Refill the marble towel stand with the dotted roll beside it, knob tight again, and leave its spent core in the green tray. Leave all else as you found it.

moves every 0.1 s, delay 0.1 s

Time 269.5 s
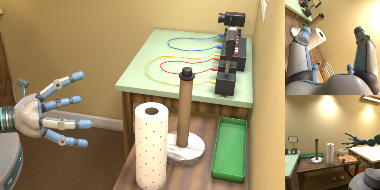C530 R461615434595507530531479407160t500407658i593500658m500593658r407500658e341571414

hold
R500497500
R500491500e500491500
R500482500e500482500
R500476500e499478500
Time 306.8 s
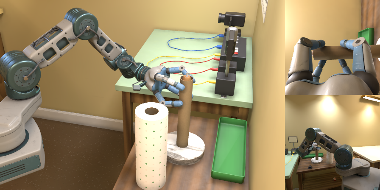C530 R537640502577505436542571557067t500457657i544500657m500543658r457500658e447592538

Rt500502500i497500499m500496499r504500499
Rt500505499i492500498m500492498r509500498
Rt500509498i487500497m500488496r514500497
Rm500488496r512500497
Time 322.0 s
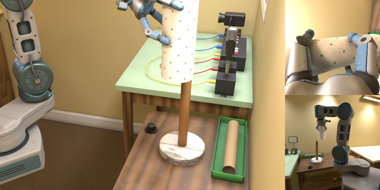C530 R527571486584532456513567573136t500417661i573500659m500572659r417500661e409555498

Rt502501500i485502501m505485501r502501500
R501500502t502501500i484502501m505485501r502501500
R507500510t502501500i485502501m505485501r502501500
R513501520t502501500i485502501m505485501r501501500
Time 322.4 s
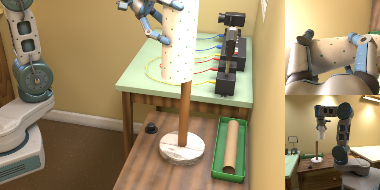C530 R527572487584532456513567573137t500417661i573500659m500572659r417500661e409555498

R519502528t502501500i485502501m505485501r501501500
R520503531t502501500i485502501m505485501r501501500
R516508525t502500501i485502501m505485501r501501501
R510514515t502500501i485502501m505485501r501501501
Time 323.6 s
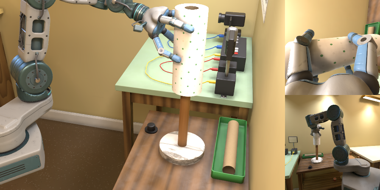C530 R537595501584532456513567573136t500417661i573500659m500572659r417500661e422556509

R500559500t502501500i485502501m505485501r501501501
R499560500t502501500i484502501m505485501r501501500
R499559500t502501500i484502501m505485501r502501500
R499559500t502501500i485502501m505485501r502501500
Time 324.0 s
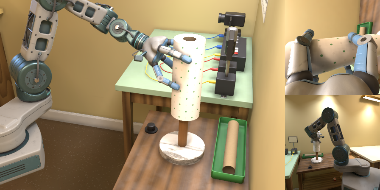C530 R537620501584532456513567573137t500416661i573500659m500572659r417500661e430560514

R500557500t502501500i485502501m505485501r502501500
R500551499t502501500i485502501m505485501r501501500e524525520
R499540500t502501500i485502501m505485501r501501500
R498529500t502500501i485502501m505485501r501501501
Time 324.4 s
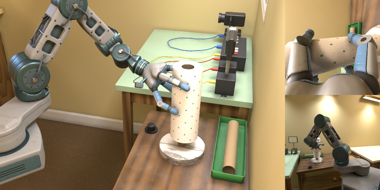C530 R537643501584532456513567573136t500417661i573500659m500572659r417500661e442569523

R500520500t502500500i485502501m505485501r501501501
R500515499t502501500i485502501m505485501r501501501
R500508500t502501500i485502501m505485501r501501500
Rt502501500i485502501m505485501r502501500
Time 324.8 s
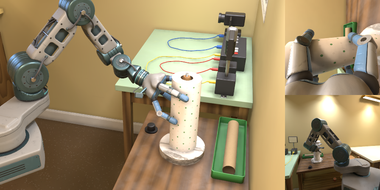C530 R537651501584532456513567573136t500417661i573500659m500572659r417500661e447575527

Rt502500500i486502501m505485501r502501500
Rt502501500i486502501m505485501r502501500
Rt501500500i489502501m504489501r501501500
R499500500i496501500m501496500r500501500
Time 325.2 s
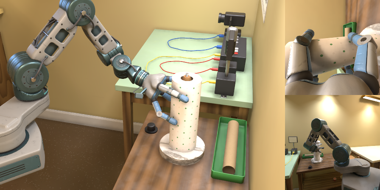C530 R537651501584533456513567573136t500417660i573500659m500572659r418500661e447576527

Rt500499500i501500500m500501500r498500500
R498499501t500498500i503500500m500503500
R497499502i505500500m500505500
R490496505t500495499i517500500m500517500r495500499
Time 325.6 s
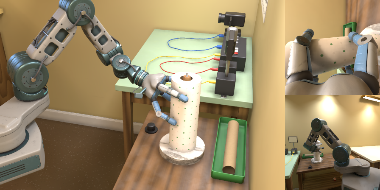C530 R536651501584532456513567573141t500415660i576500659m500575658r415500660e447575527

R482493509t500493498i521500498m500520499r493500498
R474490514t500492497i513500498m500514499r491500497
R470490517502501501500t500501498i496500499m500495499r500500498
R471498519509503505500t500510499i488500500m500488500r509500499
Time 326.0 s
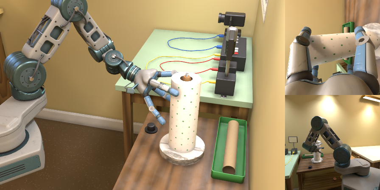C530 R528648506584533456513567573160t500407658i594500658m500594658r408500658e440573529

R475508521516506509500t500511500i489500500
R482519522522509513500t500511500i490500499m500491499r510500499
R487526523526512516500t500511499i490500499m500490499r510500499
R491529522527514517500t500511500i489500500m500490500r511500500
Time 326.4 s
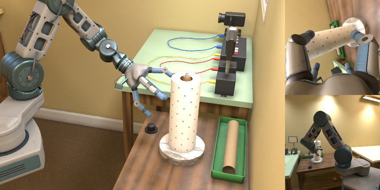C530 R518653515573554459513548587139t500421658i579500658m500579658r419500658e430567528

R492529520526515518500t500511500i488500500m500489500r512500500
R494530518525516519500t500512500i488500500m500489500r512500500
R495530517525518519500t500512500i488500500m500489500r511500500
R496530516524519520500t500512500i488500500m500489500r512500500
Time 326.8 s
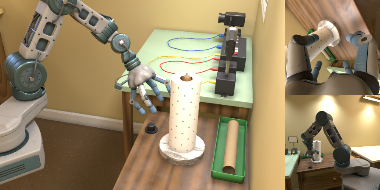C530 R513667524548583471526518595111t500436658i566500658m500566658r433500658e433566523

R496529515522519521500t500512500i488500500m500489500r512500500
R496528513520519521500t500512500i488500500m500489500r512500500
R496527512518519520500t500512500i488500500m500488500r512500500
R497521509514515517500t500511500i488500500m500488500r512500500
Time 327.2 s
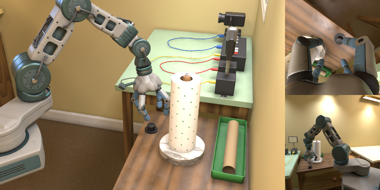C530 R510679531516598489550502587083t500451658i552500658m500554658r447500658e446569518

R499515506510511513500t500505500i489500500m500488500r512500500
R500508503506506507500t500504500i494500500m500494500r506500500
Rt500501500i499500500r501500500
Rt500506499i494500498m500494498r505500498
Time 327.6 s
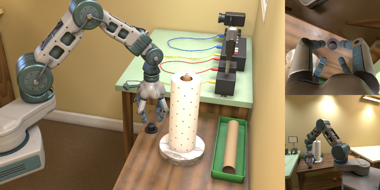C530 R509685533500600499561501579064t500459658i541500658m500542658r458500658e456574515

Rt500501500i499500500m500497500r502500500
Ri499500500m500498500
R500500500
hold
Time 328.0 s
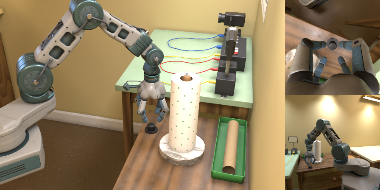C530 R509685533500600500561500579059t500461657i539500657m500539658r460500657e456574514

hold
R500509500t500505500i495500500m500495500r505500500
R500517501
R500521501t500505500m500495500r505500500
